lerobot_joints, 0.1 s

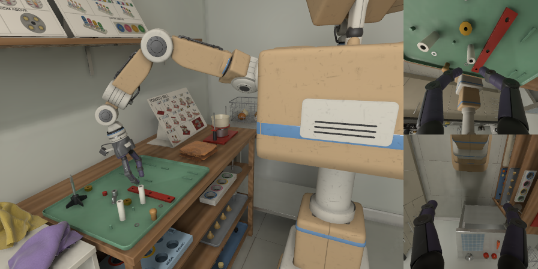R joints 140 -10 -101 90 -67 49 106, 283 15 329, 0 0 -100, 0 100 0, 126, tips 0 -74 146, 0 74 147. L joints 50 133 -141 80 -14 53 -109, -198 596 108, 12 -28 -95, 92 38 0, 32, tips 0 25 146, 0 -24 146. Torso joints 545. Base. Camera -770 26 518, 83 46 -33, 47 -88 -5
{"right_j1.pos": 140.5, "right_j2.pos": -10.4, "right_j3.pos": -100.5, "right_j4.pos": 89.8, "right_j5.pos": -67.5, "right_j6.pos": 48.8, "right_j7.pos": 105.7, "right_grip.pos": 100, "right_thumb_x.pos": 0.0, "right_thumb_y.pos": -74.4, "right_thumb_z.pos": 146.1, "right_index_x.pos": 0.0, "right_index_y.pos": 73.7, "right_index_z.pos": 146.7, "left_j1.pos": 50.0, "left_j2.pos": 133.1, "left_j3.pos": -141.1, "left_j4.pos": 80.1, "left_j5.pos": -14.4, "left_j6.pos": 53.4, "left_j7.pos": -109.1, "left_grip.pos": 25, "left_thumb_x.pos": 0.0, "left_thumb_y.pos": 24.5, "left_thumb_z.pos": 146.0, "left_index_x.pos": 0.0, "left_index_y.pos": -23.6, "left_index_z.pos": 146.3, "t1.pos": 544.5, "forward.pos": 0.0, "left.pos": 0.0, "turn_left.pos": 0.0}

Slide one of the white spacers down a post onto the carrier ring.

{"right_j1.pos": 140.5, "right_j2.pos": -10.4, "right_j3.pos": -100.5, "right_j4.pos": 89.8, "right_j5.pos": -67.5, "right_j6.pos": 48.8, "right_j7.pos": 105.7, "right_grip.pos": 100, "right_thumb_x.pos": 0.0, "right_thumb_y.pos": -74.4, "right_thumb_z.pos": 146.1, "right_index_x.pos": 0.0, "right_index_y.pos": 73.6, "right_index_z.pos": 146.8, "left_j1.pos": 50.7, "left_j2.pos": 132.7, "left_j3.pos": -141.6, "left_j4.pos": 79.9, "left_j5.pos": -14.4, "left_j6.pos": 53.1, "left_j7.pos": -109.0, "left_grip.pos": 25, "left_thumb_x.pos": 0.0, "left_thumb_y.pos": 24.6, "left_thumb_z.pos": 146.0, "left_index_x.pos": 0.0, "left_index_y.pos": -23.7, "left_index_z.pos": 146.3, "t1.pos": 544.5, "forward.pos": 0.0, "left.pos": 0.0, "turn_left.pos": 0.0}
